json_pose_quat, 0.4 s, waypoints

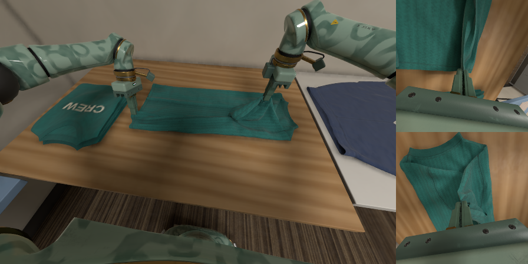R 614 -177 123, -1 0 -100, -100 -1 1, 2. L 532 321 55, -36 -1 -93, -93 -1 36, 2. Base. Head 9 54. Camera 189 11 447, 58 9 -81, 15 -99 0
{"right": {"position": [0.614, -0.177, 0.123], "rotation": [0.001, 0.711, -0.703, -0.003], "gripper": 0.002}, "left": {"position": [0.532, 0.321, 0.055], "rotation": [0.135, 0.698, -0.692, -0.125], "gripper": 0.002}, "base": [0.000, 0.000, 0.000], "head": [0.150, 0.948]}

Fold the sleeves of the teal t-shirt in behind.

{"right": {"position": [0.642, -0.177, 0.080], "rotation": [0.000, 0.711, -0.703, -0.001], "gripper": 0.000}, "left": {"position": [0.539, 0.321, 0.044], "rotation": [0.152, 0.694, -0.689, -0.141]}}
